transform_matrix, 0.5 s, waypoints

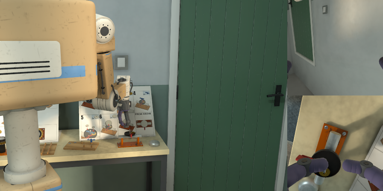R 281 -531 97, 0 0 -100, 99 -12 0, 18, tips 0 -17 130, 0 17 131. L 348 254 617, 32 -94 -7, 94 32 -4, 126, tips 0 75 146, 0 -74 147. Base. Camera -893 153 553, 81 -55 -21, -57 -82 1
right matrix: 0.122 0.993 0.002 0.281 0.993 -0.122 -0.002 -0.531 -0.002 0.003 -1.000 0.097; gripper: 0.018; thumb: 0.000 -0.017 0.130; index: 0.000 0.017 0.131
left matrix: -0.060 0.945 0.322 0.348 0.053 0.325 -0.944 0.254 -0.997 -0.039 -0.069 0.617; gripper: 0.126; thumb: 0.000 0.075 0.146; index: 0.000 -0.074 0.147
base: 0.000 0.000 0.000

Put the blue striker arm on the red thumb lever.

right matrix: 0.388 0.922 0.002 0.358 0.922 -0.388 -0.003 -0.393 -0.002 0.003 -1.000 0.082; thumb: 0.000 -0.018 0.130; index: 0.000 0.018 0.131
left matrix: -0.059 0.945 0.322 0.348 0.053 0.325 -0.944 0.255 -0.997 -0.038 -0.069 0.617
